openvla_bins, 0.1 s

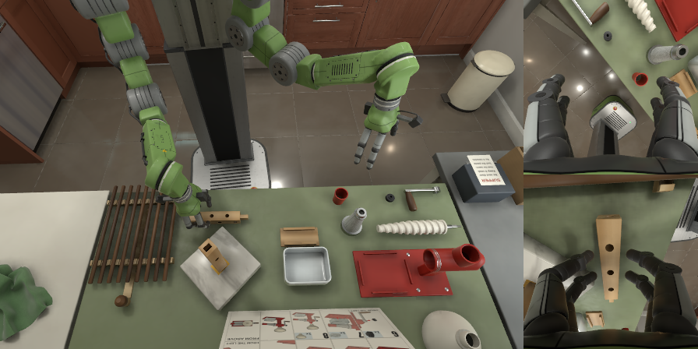R -188 125 864, 18 49 85, -1 -87 50, 45, tips 18 -31 147, 18 30 146, -18 30 146, -18 -30 146. L 329 -83 785, 16 61 78, -63 67 -39, 126, tips 18 74 147, 18 -74 147, -18 -74 147, -18 74 147. Base. Camera 854, -2 -50 -86

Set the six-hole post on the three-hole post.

128 131 133 128 128 128 97 128 128 128 128 128 128 128 128 128 128 128 128 128 128 128 128 128 128 255 128 128 128 128 128 128 128 128 128 128 128 128 128 128 128
